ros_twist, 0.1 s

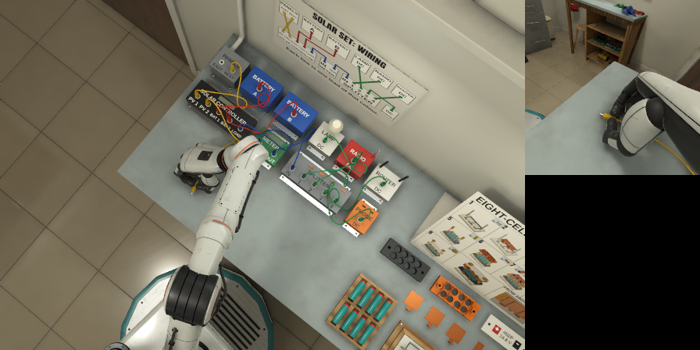R 439 367 -3, -35 -14 -93, -35 94 -1, 0, tips 25 53 153, 26 77 155, 10 62 94, -14 58 84, -30 58 76. Base. Camera 441 90 1404, 12 11 -99, 72 -70 1

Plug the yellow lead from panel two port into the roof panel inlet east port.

twist: {linear: {x: -0.011, y: 0.000, z: 0.081}, angular: {x: 0.13, y: -0.25, z: 0.00}}
gripper: {position: 0.000}
thumb: {thumb_x: -0.001, thumb_y: -0.020, thumb_z: 0.011}
index: {index_x: 0.005, index_y: 0.018, index_z: 0.014}
middle: {middle_x: 0.000, middle_y: 0.011, middle_z: -0.016}
ring: {ring_x: 0.000, ring_y: 0.000, ring_z: 0.000}
little: {little_x: -0.006, little_y: 0.009, little_z: -0.020}
cmd_vel: {linear: {x: 0.000, y: 0.000}, angular: {z: 0.00}}
